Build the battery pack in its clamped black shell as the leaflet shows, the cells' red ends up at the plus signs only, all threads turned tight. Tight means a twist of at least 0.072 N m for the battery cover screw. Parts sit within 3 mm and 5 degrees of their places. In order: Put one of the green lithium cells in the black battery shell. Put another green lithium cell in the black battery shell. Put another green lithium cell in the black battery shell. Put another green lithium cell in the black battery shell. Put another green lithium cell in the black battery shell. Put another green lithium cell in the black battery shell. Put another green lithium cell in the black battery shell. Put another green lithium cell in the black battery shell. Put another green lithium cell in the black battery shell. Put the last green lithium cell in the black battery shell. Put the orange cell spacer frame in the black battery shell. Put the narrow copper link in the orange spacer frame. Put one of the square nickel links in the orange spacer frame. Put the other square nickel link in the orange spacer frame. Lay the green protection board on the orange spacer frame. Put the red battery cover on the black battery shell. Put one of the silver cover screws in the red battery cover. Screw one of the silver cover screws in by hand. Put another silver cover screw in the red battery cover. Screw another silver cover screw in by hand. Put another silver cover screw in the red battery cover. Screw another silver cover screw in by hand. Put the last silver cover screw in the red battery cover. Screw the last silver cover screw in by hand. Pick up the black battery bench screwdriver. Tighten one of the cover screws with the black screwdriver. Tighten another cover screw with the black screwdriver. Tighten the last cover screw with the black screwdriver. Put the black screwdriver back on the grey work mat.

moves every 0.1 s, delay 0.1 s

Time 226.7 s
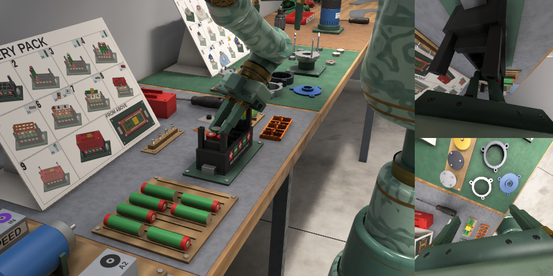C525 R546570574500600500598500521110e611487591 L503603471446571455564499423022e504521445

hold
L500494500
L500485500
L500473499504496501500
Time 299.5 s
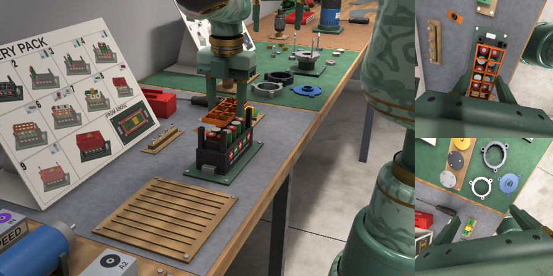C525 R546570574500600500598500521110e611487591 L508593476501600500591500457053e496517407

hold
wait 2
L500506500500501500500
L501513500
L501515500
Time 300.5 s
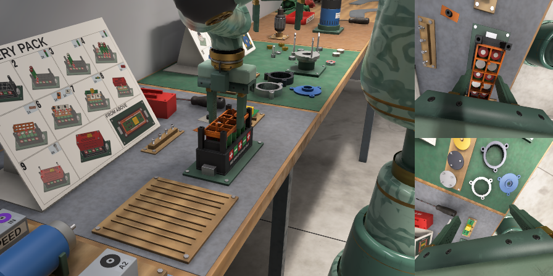C525 R546570574500600500598500521110e611487591 L508600475501600500590499457053e498521408

L500506500
L500504500
L501502500
hold
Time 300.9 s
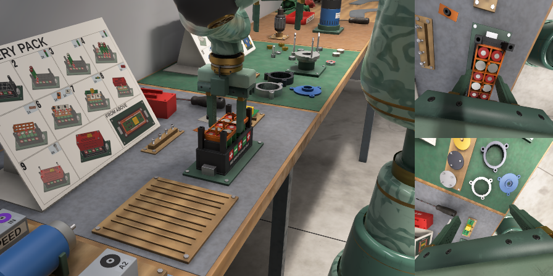C525 R546570574500600500598500521110e611487591 L508602476501600500590499457053e498522409

hold
hold
hold
L501501500500500500510
L501501500500500500508
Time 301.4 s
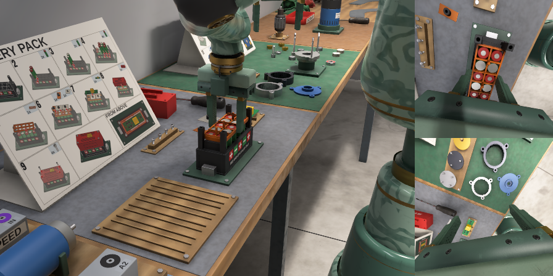C525 R546570574500600500598500521110e611487591 L508602476501600500590499457060e498522409

hold
hold
L500495500
L500484500
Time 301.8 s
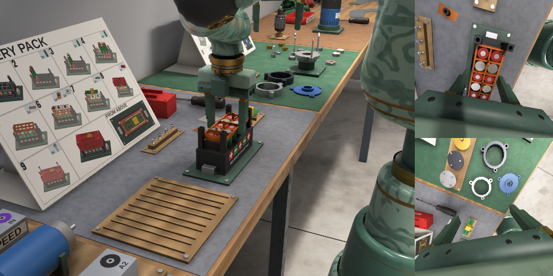C525 R546570574500600500598500521110e611487591 L508602476501600500590499457061e498522409

L500471500500499500500
L499461501500498500500
L497460509500497500500
L491473525499496500500
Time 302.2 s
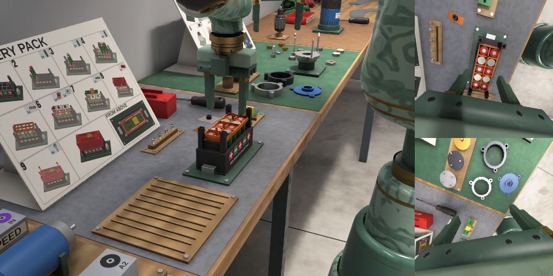C525 R546570574500600500598500521110e611487591 L508587477501600501591500459061e495514408

L485488542499495500466
L480500556500495500500
L479513560500494500500
L481532553500494500500
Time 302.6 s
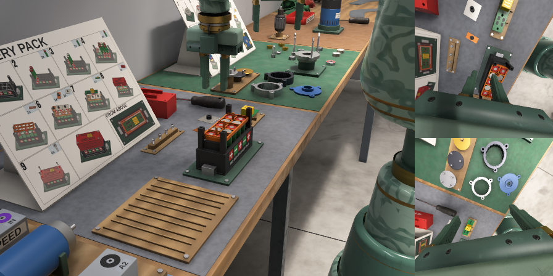C525 R546570574500600500598500521110e611487591 L501586495501600500594499465027e495514422

L485546542501494501500
L490552529501495501500
L494548519501496501500
L497535509
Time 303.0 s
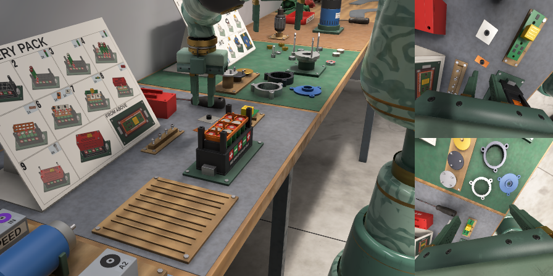C525 R546570574500600500598500521110e611487591 L495606512501600499596498473027e507526446

L498521503501499501500
L499510500
hold
hold
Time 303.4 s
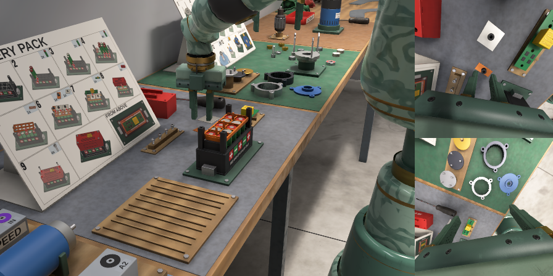C525 R546570574500600500598500521110e611487591 L494612513501600500597499474027e510529448

hold
hold
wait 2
L500508500
L501515500
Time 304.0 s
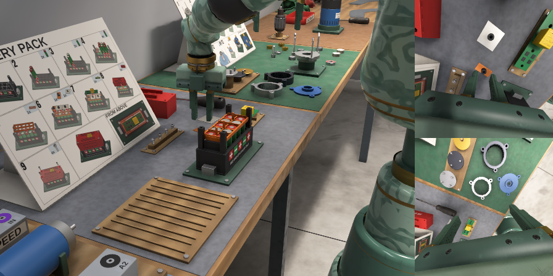C525 R546570574500600500598500521110e611487591 L494613513501600500597499474027e510529449

L501518500
L500515500
L500510499
hold
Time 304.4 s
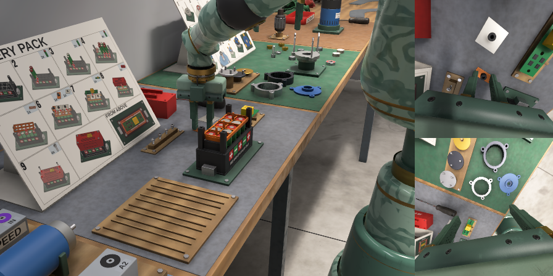C525 R546570574500600500598500521110e611487591 L494620513501600500597499474027e514532451

L500500500
L501499500500500501483
hold
L500499500
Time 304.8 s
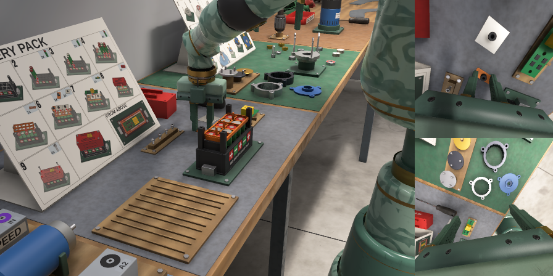C525 R546570574500600500598500521110e611487591 L495620513500600500597500474013e514532451

hold
hold
L500500500500500500496
hold
hold
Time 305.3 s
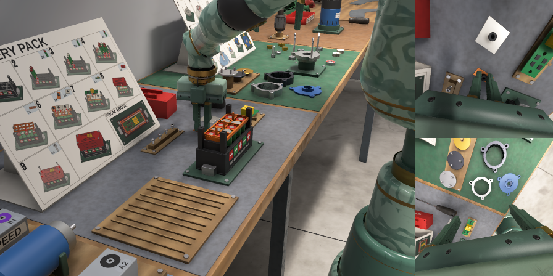C525 R546570574500600500598500521110e611487591 L494620513500600500597500474013e514532452

L501489498
L501476495500499500500
L502460485500497500500
L505449473500495499500e467474458
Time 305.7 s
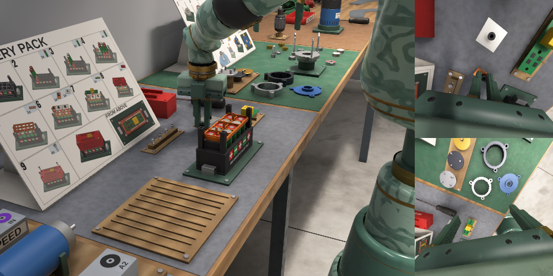C525 R546570574500600500598500521110e611487591 L495613512500600500597500475013e508529444

L506446462500494499500e467469451
L508451454499494499500
L510465444499493499500
L511479437499493499500
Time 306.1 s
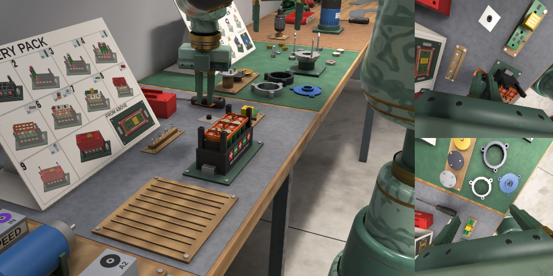C525 R546570574500600500598500521110e611487591 L498592495499600501599501483013e496517422

L511492436499493499500
L510498441499494499500
L508501454499496499500
L505503468499497499500
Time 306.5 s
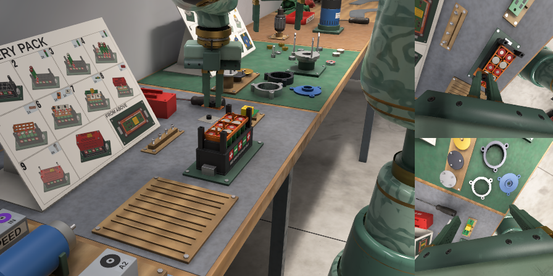C525 R546570574500600500598500521110e611487591 L501589473500600501600500492013e496514404

L503508483
L501512494500499500500
L500509499
L500503500
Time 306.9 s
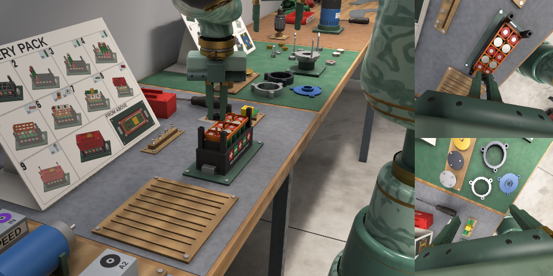C525 R546570574500600500598500521110e611487591 L503592464500600500600499495013e498515396

hold
hold
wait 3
L501503500
L501507500
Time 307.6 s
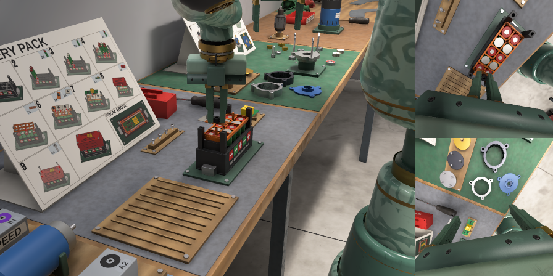C525 R546570574500600500598500521110e611487591 L503593464500600500600500495013e498515396

L501508500
L500506500
L500506500
L500507499
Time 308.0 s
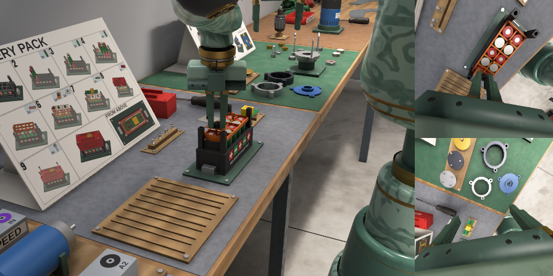C525 R546570574500600500598500521110e611487591 L503596464500600500600500495013e498516397

L500508499
L501508500
L501505500
L500502500
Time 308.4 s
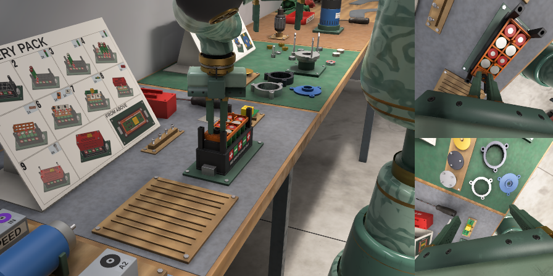C525 R546570574500600500598500521110e611487591 L503599464500600500600500495013e499518397

hold
hold
L500501500500500500510
L500501500500500500509
hold
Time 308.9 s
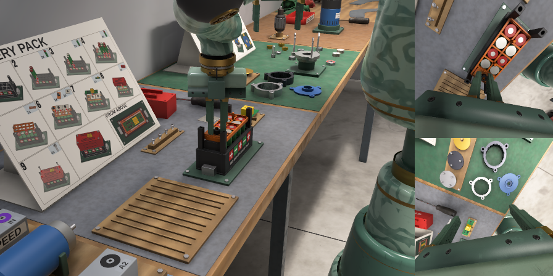C525 R546570574500600500598500521110e611487591 L503599464500600500600500495022e499518397

hold
L500495499
L500484499
L499471499500498500500
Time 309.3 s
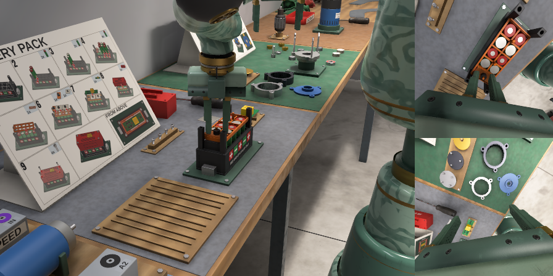C525 R546570574500600500598500521110e611487591 L503597464500600500600500495022e498517397

L500463499500494500500
L495467492500488500500
L487479479500483500500
L478489463500477499500
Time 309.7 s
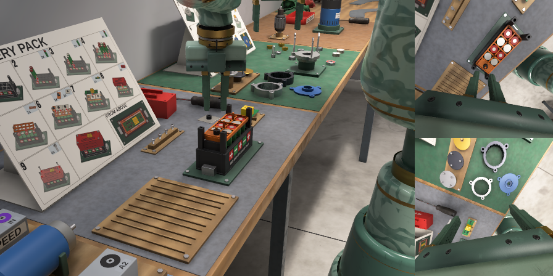C525 R546570574500600500598500521110e611487591 L500584460500600500599500510022e498510391

L470493450500471499500
L464493442499468500500
L463493440499467500500
L464493441500466500500
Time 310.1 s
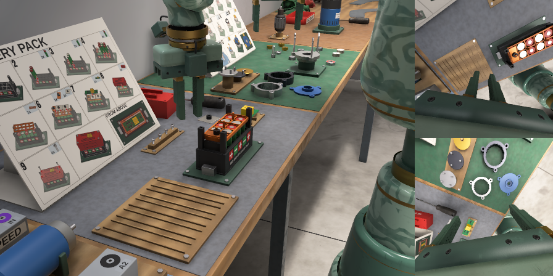C525 R546570574500600500598500521110e611487591 L486581438500600500585500552022e506503372

L464493441500467500500
L466494445500470500500
L471495453499474501500
L478495465499480501500
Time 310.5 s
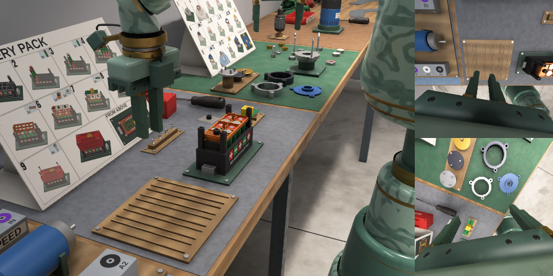C525 R546570574500600500598500521110e611487591 L474579417501600501558499582022e512499363

L486496477500487500500
L493498488500493500500
L497499495
hold
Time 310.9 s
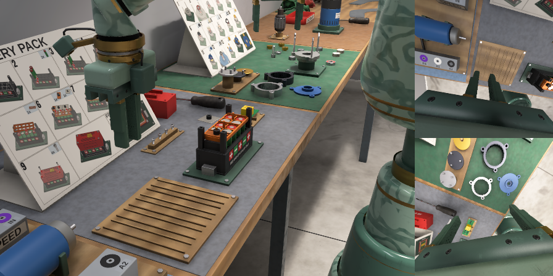C525 R546570574500600500598500521110e611487591 L468578409500600500543500590022e515497360

hold
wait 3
L501500501
hold
hold
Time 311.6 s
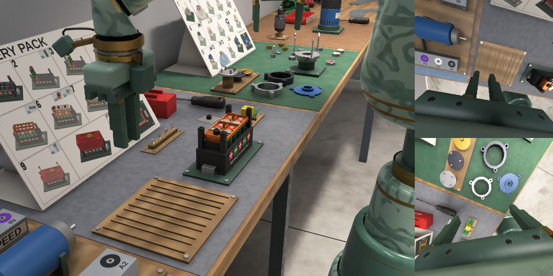C525 R546570574500600500598500521110e611487591 L468578409500600500543500590022e515497360

hold
B500500503
B500499512
B500498525
L500500500500499500500 B500497538
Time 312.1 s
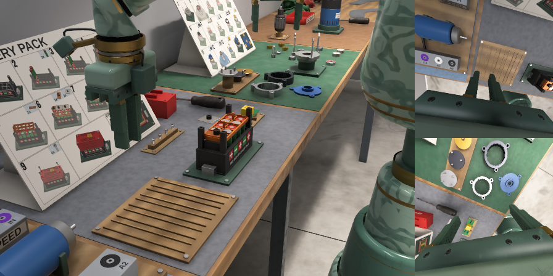C525 R545570573500600500597500522110e610487591 L469578407500600500542500591022e516497359

B499496550
B499495561
L501499499 B500494569
B500493574
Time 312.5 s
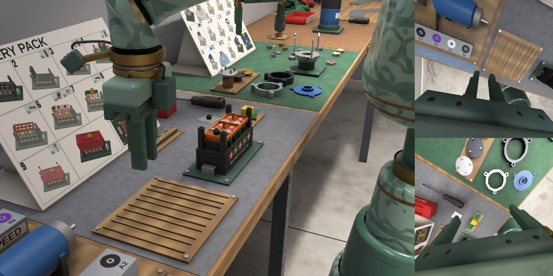C525 R528570562500600500592500538110e586487590 L481578386500600500526500597022e538497345

B500493577
B499494578
B499494576
B500494572
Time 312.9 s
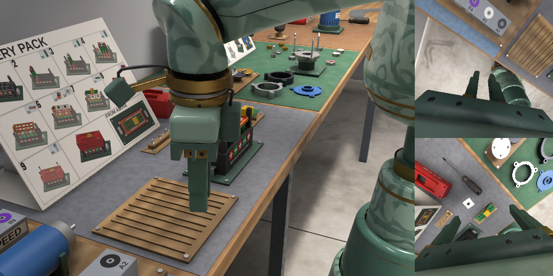C525 R511570547500600500583500555110e566487586 L499578364500600500506500600022e561497336

B500494565
B500495556
B499496546
B500497534
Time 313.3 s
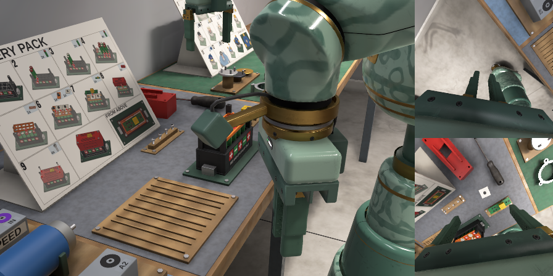C525 R497570526500600500570500572110e540487575 L523578345500600500485500599022e591497330

B500499520
hold
hold
hold
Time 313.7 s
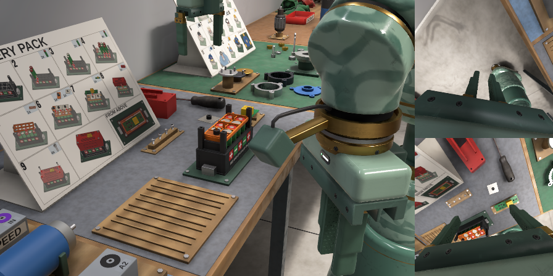C525 R494570520500600500566500575110e537487573 L530578341500600500480500598022e596497330

hold
hold
hold
hold
hold
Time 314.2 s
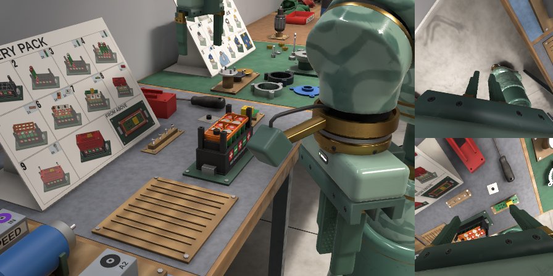C525 R494570521500600500566500575110e537487573 L530578342500600500480500598022e596497330

R500499500e500502501 Le501503500
Re500503502 L500499500e502505499
Re501504502 L501499500e503507499
Re501505503 Le503508499
R501498500e501505503 L501499500e503509499
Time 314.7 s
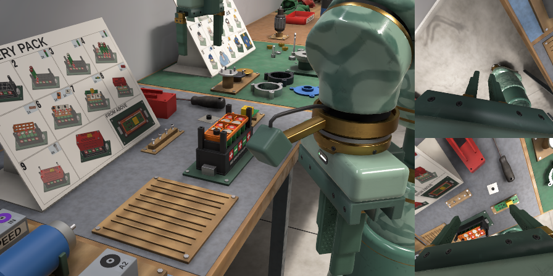C525 R494570521500600500566500575110e537489574 L530578342500600500480500598022e597500330

Re501507503 Le503510499
R500498500e501507503 Le503511499
Re500508503 Le503512499
Re500508503 Le503513499
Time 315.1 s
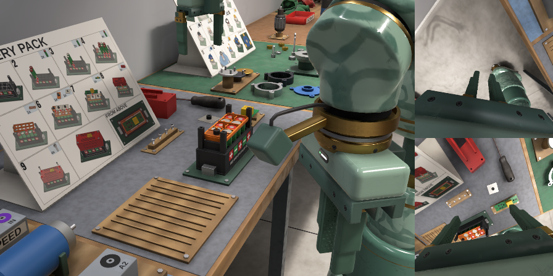C525 R494570521500600500566500575110e537492575 L530578342500600500480500598022e598505329

Re500509503 L501498500e503513499
Re500509503 Le503514499
Re500510503 Le503515499
Re500510503 Le502516499
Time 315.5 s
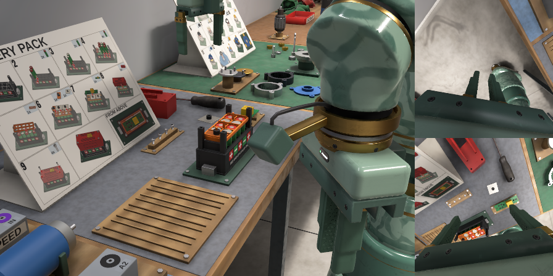C525 R495570521500600500566500575110e537496577 L530577341500600500480500598022e600510329

Re500511503 Le502517499
R500499499e500512503 Le502518499
Re500512503 Le501519499
Re500512503 Le501519500
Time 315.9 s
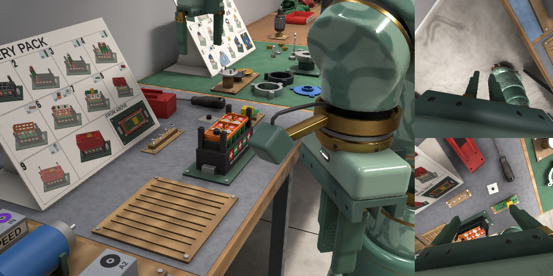C525 R494570521500600500566500575110e537500578 L530577342500600500480500598022e601516328

Re500513503 Le500519500
Re500513503 Le500520500
Re500513503 Le499521500
Re499514503 Le498521500
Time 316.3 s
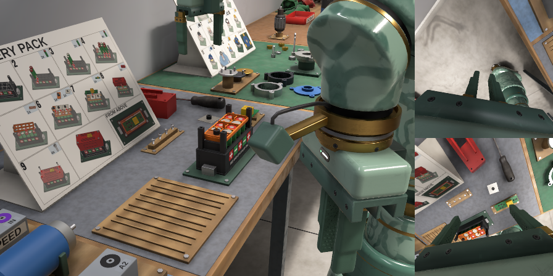C525 R494570521500600500566500575110e537507579 L530577342500600500480500598022e601526328

Re499514502 Le498520500
Re499513502 Le497520500
Re499513502 L501501500e497520500
Re499512501 Le497518500
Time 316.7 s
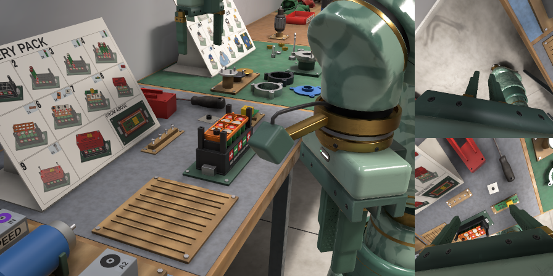C525 R494570521500600500566500575110e537512580 L530577342500600500480500598022e600535328

Re499510501 Le497515500
Le496512499
Re499507501 Le497510500
R501501500499500500500e499507501 Le497509500
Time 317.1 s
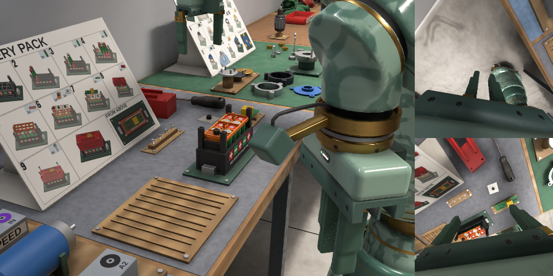C525 R494570521500600500566500575110e536516580 L530577341500600500480500598022e599540328

R500502500e500505501 L500502500
Re499504500
hold
R501500500
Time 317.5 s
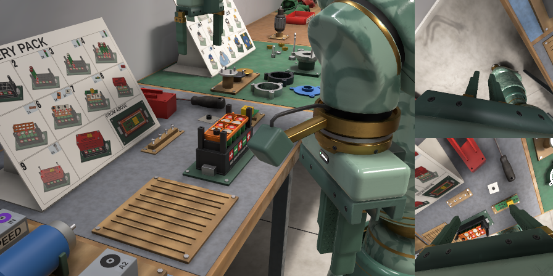C525 R494570521500600499566501575110e536518580 L530578341500600500480500598022e598542328

hold
hold
R499501502500500500460
R494503509501500500460
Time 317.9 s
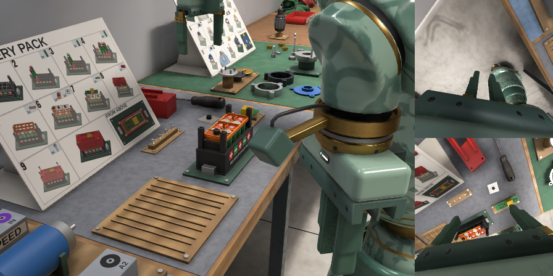C525 R494570521500600499566501575110e536518581 L530578341500600500480500598022e598542328

R487506520502499501460
R476510536502498503500
R467514549503497504500
R462516557504497505460
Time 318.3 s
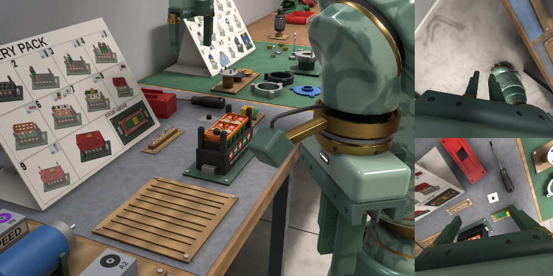C525 R487573531497600501565501576089e538519583 L530578341500600500480500598022e598542328

R461516558505497505460
R461516558505497505461
R461518558504497505500
R462523557504497505500
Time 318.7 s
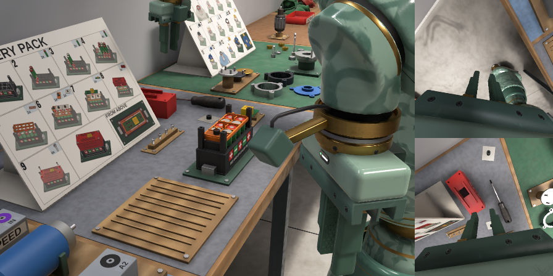C525 R468581558490599507560501580026e539525586 L530578341500600500480500598022e598542328

R464529554505497505500
R467538549505497506500
R470545545505497506500
R475546539504498505500
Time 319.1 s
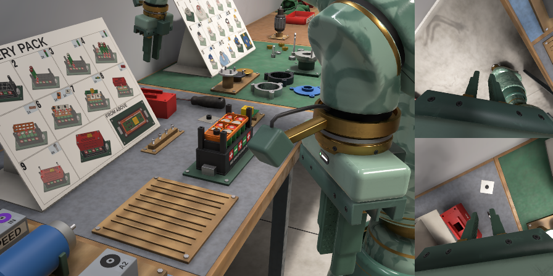C525 R455594577484598511557500582026e536531585 L530578341500600500480500598022e598542328

R479542531503498504500
R487532518502498503500
R494522508502499502500
R498510502501500502500
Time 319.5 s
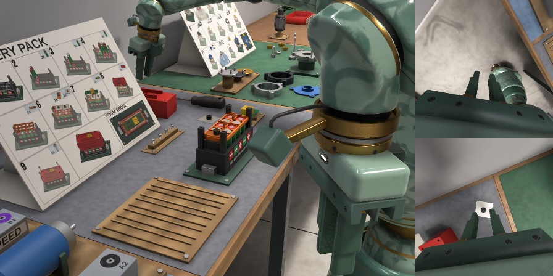C525 R448610588480597514555499583026e530542582 L530578341500600500480500598022e598542328

R499503500
hold
hold
hold
hold
